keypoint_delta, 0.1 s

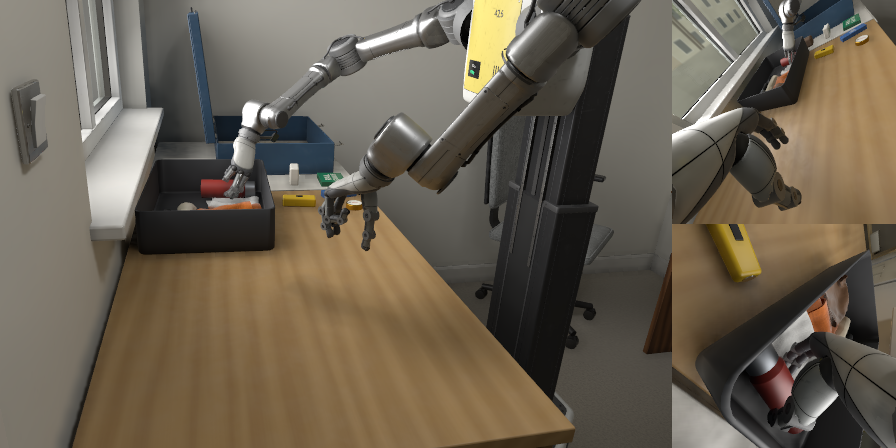R -298 507 1592, -55 80 22, 18 38 -91, 61, tips 12 13 134, 26 91 135, 7 89 135, -11 43 71. L 46 399 972, 0 100 0, 74 0 -67, 69, tips 12 -8 134, 26 -93 135, 7 -94 136, -11 -44 71. Base. Camera 551, 2 36 93, 100 -5 0

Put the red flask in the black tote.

R501486499503502496500499504t500500500i500499500m500499500r500500500 L500500500503500497497500503t501500500i500500500m500500500r500500500 B500500500
